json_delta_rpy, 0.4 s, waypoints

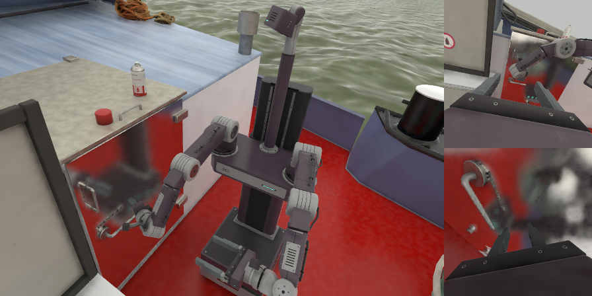R 432 -427 699, -40 -83 -38, 0 -42 91, 44. L 545 28 856, -4 -99 -10, -100 4 0, 88. Camera 1015 272 1639, -74 -36 -58, -48 87 7

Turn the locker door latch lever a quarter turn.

{"right": {"position": {"x": -0.2, "y": 0.3, "z": -63.2}}, "left": {"position": {"x": -0.2, "y": 0.1, "z": -63.3}}}
